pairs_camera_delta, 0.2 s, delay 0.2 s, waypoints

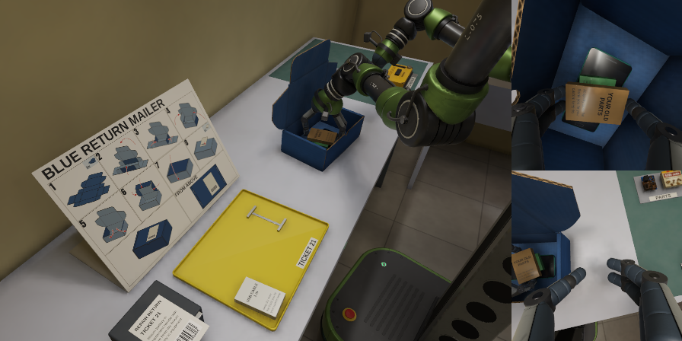R 349 -293 1110, -31 48 82, 61 -57 56, 30, tips 0 -24 145, 12 23 146, -12 23 146. L 207 -112 1080, -1 75 66, -95 -22 24, 81, tips 0 48 146, 12 -49 147, -12 -50 147. Base. Camera 667, 1 -75 -66

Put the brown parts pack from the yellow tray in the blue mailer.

R: position x=+0 y=+1 z=-1 rotation rx=+0.0 ry=-0.3 rz=-0.2 grip=-1 thumb thumb_x=+0 thumb_y=+1 thumb_z=-1 index index_x=+0 index_y=+0 index_z=+0 middle middle_x=+0 middle_y=+0 middle_z=+0 | L: position x=+0 y=+1 z=+0 rotation rx=-0.1 ry=-0.1 rz=+0.0 grip=+8 thumb thumb_x=+0 thumb_y=+4 thumb_z=+0 index index_x=+0 index_y=-4 index_z=+0 middle middle_x=+0 middle_y=-4 middle_z=+0 | base forward=+0 left=+0 turn_left=+0.0
